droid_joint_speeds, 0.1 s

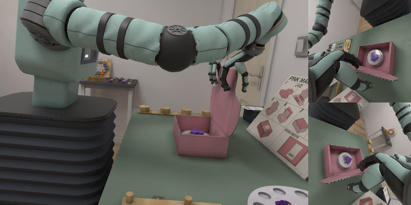R joints 78 33 -36 64 138 -126 -41, 564 -106 1029, 20 0 -98, -58 80 -12, 48, tips 13 9 104, 18 70 105, 3 70 105. L joints 90 44 -67 66 150 -101 -58, 563 108 1029, 21 0 -98, 57 82 12, 50, tips 12 -8 104, 18 -70 105, 3 -70 105. Torso joints 252. Base. Camera 324 -799 1117, 0 98 -21, 100 1 8

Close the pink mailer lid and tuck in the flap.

[-0.21, -0.09, 0.03, -0.03, -0.23, 0.09, -0.28, 0.53, 0.000, 0.010, 0.000, 0.000, 0.000, 0.000, 0.000, -0.010, 0.000, -0.23, -0.08, 0.03, -0.04, -0.18, 0.09, -0.23, 0.50, 0.000, 0.000, 0.000, 0.000, 0.010, 0.000, 0.000, 0.000, 0.000, 0.000, 0.000, 0.000, 0.00]
